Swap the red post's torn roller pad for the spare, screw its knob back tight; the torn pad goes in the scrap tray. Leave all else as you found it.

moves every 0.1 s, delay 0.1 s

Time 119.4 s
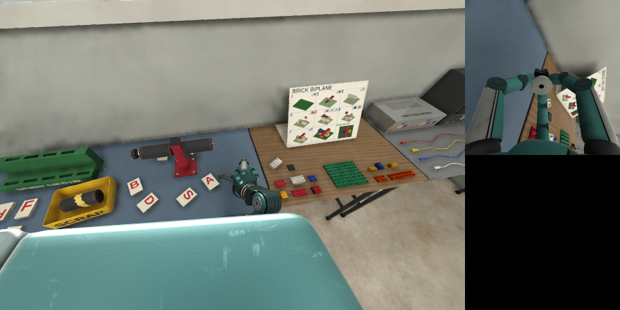C553 R510641341505535593582444516027t500476651i518511652m483510651e512652240 E586552

R499500500i498497499m506492496 B504500498
Ri498497499m506492496 B516500500
Ri498497499m506492496 B533500500
Ri498497499m506492496 B547500501
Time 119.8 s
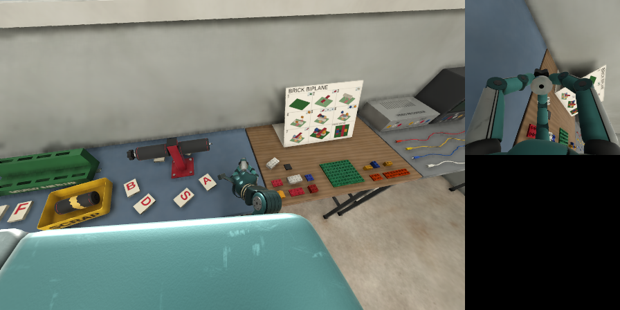C553 R511641341505535593581444517027t500476651i518511652m483510651e514652240 E586552

Ri498497499m506492496 B556500501
Ri498497499m506492496 B558500501
Ri498497499m506492496 B554500500
Ri498497499m506492496 B544500500
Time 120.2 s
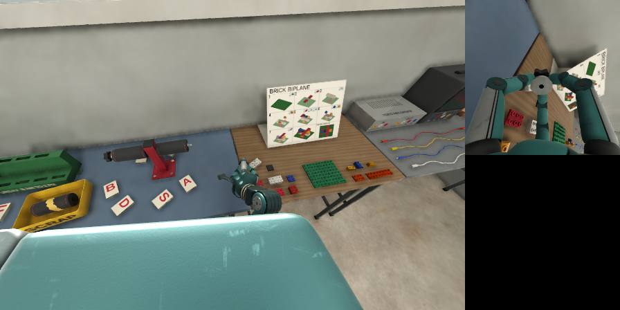C553 R510641341504535593582445517027t500476651i518511652m483510651e511652239 E586552

Ri498497499m506492496 B531500500
Ri498497499m506492496 B515500501
Ri498497499m506492496 B506500508
Ri498497499m506492496 B506500522
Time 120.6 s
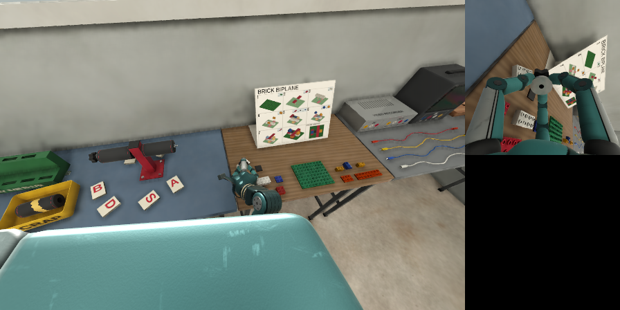C553 R509641341504535593582445517027t500476651i518511652m483510651e510652239 E586552

Ri498497499m506492496 B513500540
R501500500i498497499m506492496 B520501555
Ri498497499m506492496 B525501566
Ri498497499m506492496 B527502571
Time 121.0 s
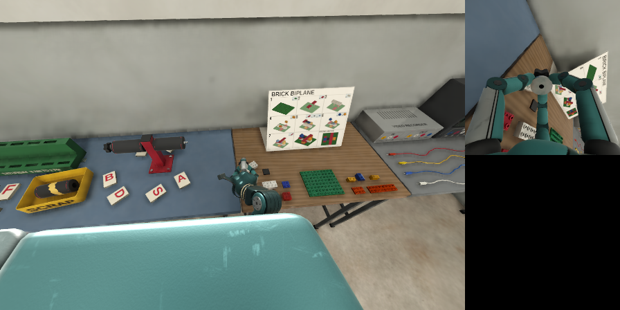C553 R510641341505535593581445517027t500476651i518511652m483510651e512652240 E586552

R499500501i498497499m506492496 B526502571
Ri498497499m506492496 B524501565
Ri498497499m506492496 B520501554
Ri498497499m506492496 B515501541
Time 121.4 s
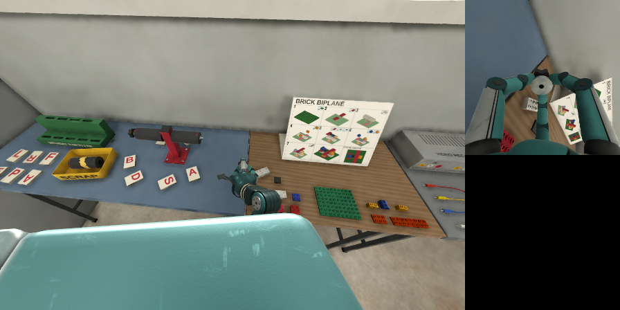C553 R510641341505535593581444517027t500476651i518511652m483510651e511652239 E586552

R500500499i498497499m506492496 B509500524
Ri498497499m506492496
R500500499i498497499m506492496
Ri498497499m506492496
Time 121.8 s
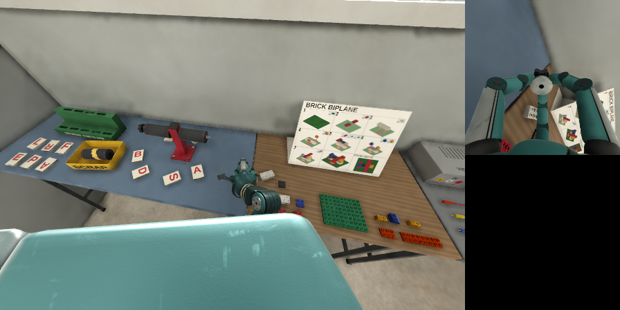C553 R510641341504535593581445517027t500476651i518511652m483510651e512652239 E586552

Ri498497499m506492496
Ri498497499m506492496
Ri498497499m506492496
Ri498497499m506492496
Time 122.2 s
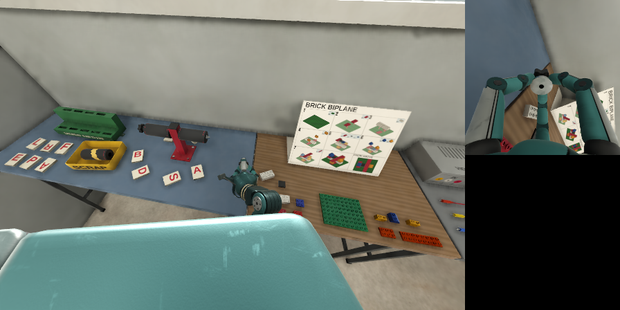C553 R510641341504535593581445517027t500476651i518511652m483510651e512652239 E586552

Ri498497499m506492496
Ri498497499m506492496
Ri498497499m506492496
R500500500i498497499m506492496
R497502503i498497499m506492496
R493505507501501501500i498497499m506492496
